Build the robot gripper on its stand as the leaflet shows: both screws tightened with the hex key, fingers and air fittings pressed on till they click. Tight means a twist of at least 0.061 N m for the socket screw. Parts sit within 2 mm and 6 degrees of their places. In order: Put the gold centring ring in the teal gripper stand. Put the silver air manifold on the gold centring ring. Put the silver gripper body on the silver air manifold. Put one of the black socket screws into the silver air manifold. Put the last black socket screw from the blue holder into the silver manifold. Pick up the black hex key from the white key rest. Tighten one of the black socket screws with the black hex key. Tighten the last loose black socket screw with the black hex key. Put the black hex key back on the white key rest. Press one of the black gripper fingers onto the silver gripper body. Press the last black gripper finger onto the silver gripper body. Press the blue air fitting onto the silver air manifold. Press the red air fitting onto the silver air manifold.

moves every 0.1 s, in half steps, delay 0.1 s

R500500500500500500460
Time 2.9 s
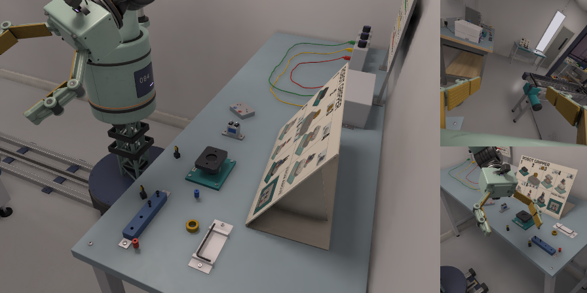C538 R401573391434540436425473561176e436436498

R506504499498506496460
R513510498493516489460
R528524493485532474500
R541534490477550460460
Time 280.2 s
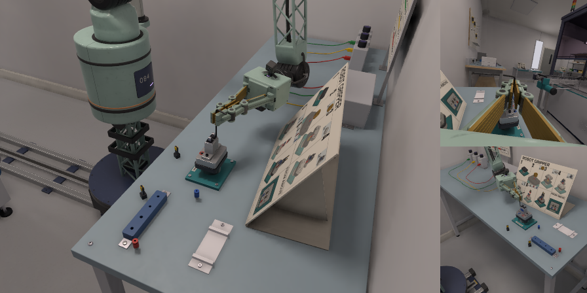C538 R502612436432502427427500568003e530497514

R493450446524494477500
R490464428534492472500
R490490409544488463500
R488516397551484459500
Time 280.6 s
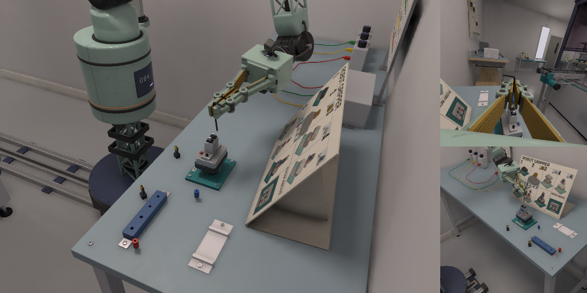C538 R501602426435522427425499566003e515475513

R489532397552482457500
R490540405551482459500
R491546412547484461500
R491548415545484465500
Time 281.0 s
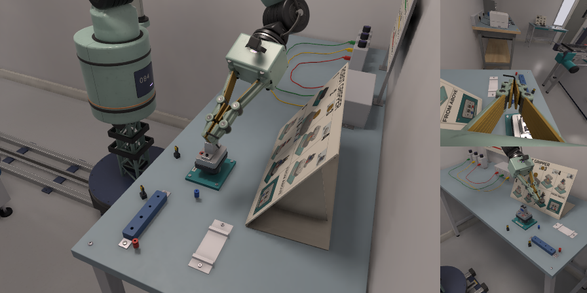C538 R498608405451561437420497560003e490459503

R493546423541486469500
R493544432534488472500
R495542440530490474500
R493544442528490477500
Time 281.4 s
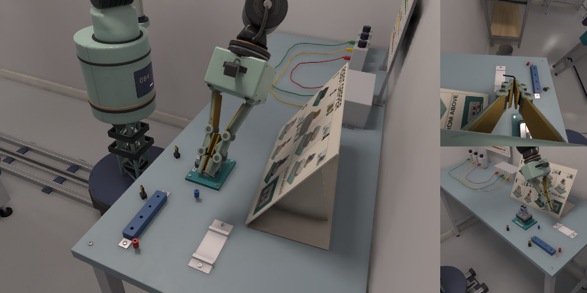C538 R496617389470585456415497553003e474458489

R495546443529492480500
R494550445529492480500
R492554444530492481500
R492562441531492479500
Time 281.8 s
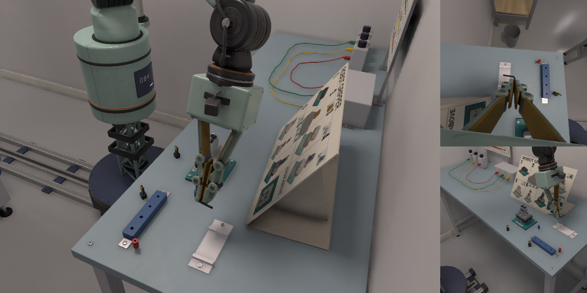C538 R495626378483595474412498548003e465466475

R493572439531492479500
R495572450526492481500
R498560468517494487500
R498536487507498493500
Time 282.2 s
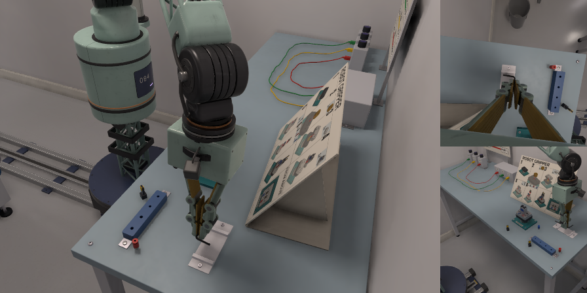C538 R493639366496600496410498543003e458485457

hold
R499504502
hold
hold
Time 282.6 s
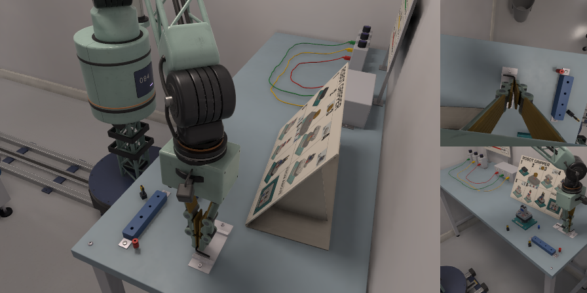C538 R493644364499600498409500542003e457489453

hold
R501504498
R501508498501498498500
R503512499504498498500
